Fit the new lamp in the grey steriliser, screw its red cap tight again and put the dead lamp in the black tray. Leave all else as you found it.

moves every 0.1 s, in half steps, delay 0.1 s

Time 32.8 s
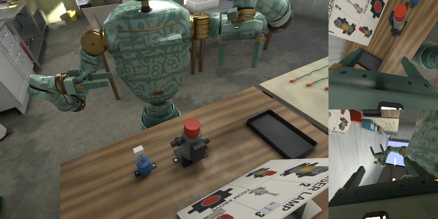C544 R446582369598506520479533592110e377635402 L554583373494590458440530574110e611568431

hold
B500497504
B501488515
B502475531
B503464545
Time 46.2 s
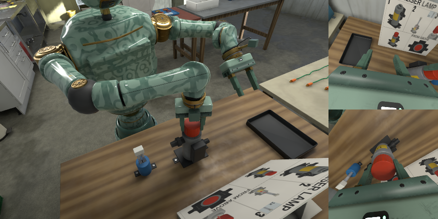C544 R515623341501600500600499509055e443572332 L567606365532565431409500458060e566587471

R500498500500384503500
R500498500500384503500
R500498500500382503500
R500498500499382504500
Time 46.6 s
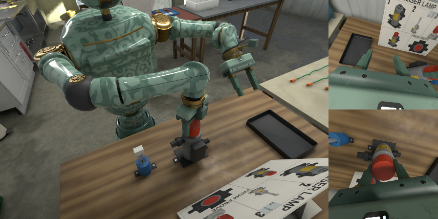C544 R515623341501600501559499581055e443569332 L567606365532565431409500458060e566588471

R500498500499382504500
R500498500500382503500
R502498501499384502500
R500498503499384502500e502490504
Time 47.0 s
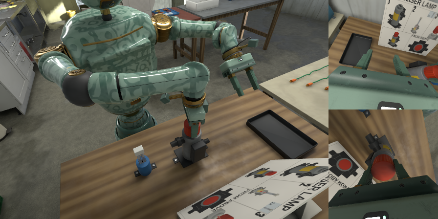C544 R515623340501600501479500598055e443566333 L567606365532565431409500458060e566588471

R500498503500382503500
R500498503500382503500
R500498503500382503500
R500498503500384503500
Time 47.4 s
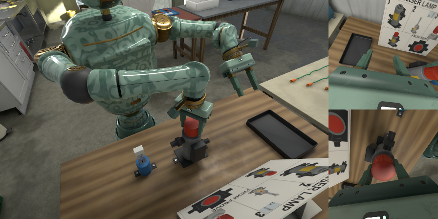C544 R515623340501600500413501549055e443563333 L567606365532565431409500458060e566588471

R499498504500382503500
R499500504500384503500
R497500503500386503500e503500503
R497500503500404503500
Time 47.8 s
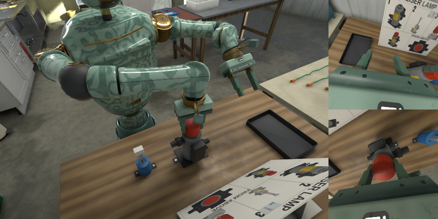C544 R515623340501600500405501467055e443561334 L567606365532565431409500458060e566588471

R497500503500428503500
R497500503500460503500
hold
hold
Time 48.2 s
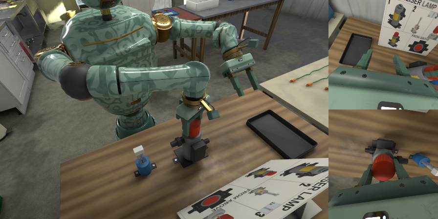C544 R515623340501600500428501430055e443561334 L567606365532565431409500458060e566588471

hold
R497500503499524502514
R497500503499550502500
R497498500499582502500
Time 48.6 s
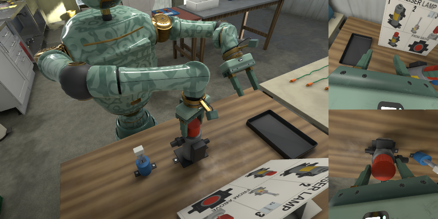C544 R515623341501600500421501438069e443561334 L567606365532565431409500458060e566588471

R497498500499604502500
R500498500500616500500
R500500500498616499500
R500500500498618499500
